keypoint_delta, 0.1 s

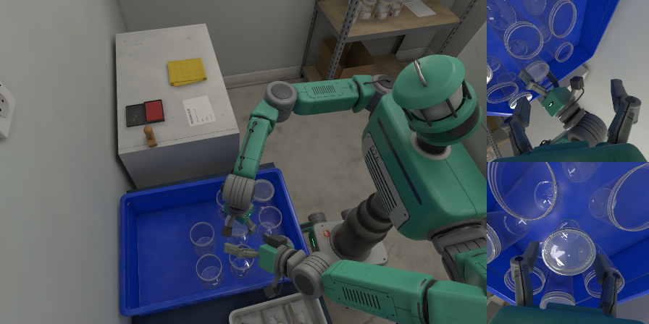R 6 903 374, 0 100 0, -81 0 59, 88. L 24 773 269, -65 55 52, -75 -53 -39, 116. Base. Camera 1044, 2 83 56, 100 -2 0

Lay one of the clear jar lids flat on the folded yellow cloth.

R500501500464499468536499531 L500500500
